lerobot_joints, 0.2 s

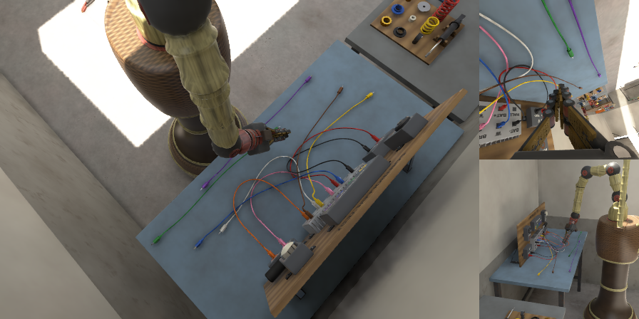R joints 7 20 69 82 -99 -48 30, 454 153 126, 8 73 -68, -92 32 23, 0. Torso joints 416. Base. Camera 679 -134 1046, -25 12 -96, 55 83 -4
{"j1.pos": 6.9, "j2.pos": 19.8, "j3.pos": 69.2, "j4.pos": 82.5, "j5.pos": -98.7, "j6.pos": -47.6, "j7.pos": 30.0, "grip.pos": 0, "t1.pos": 416.1, "forward.pos": 0.0, "left.pos": 0.0, "turn_left.pos": 0.0}

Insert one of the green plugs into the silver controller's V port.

{"j1.pos": 6.8, "j2.pos": 23.3, "j3.pos": 67.6, "j4.pos": 80.8, "j5.pos": -103.6, "j6.pos": -48.6, "j7.pos": 31.0, "grip.pos": 18, "t1.pos": 416.1, "forward.pos": 0.0, "left.pos": 0.0, "turn_left.pos": 0.0}
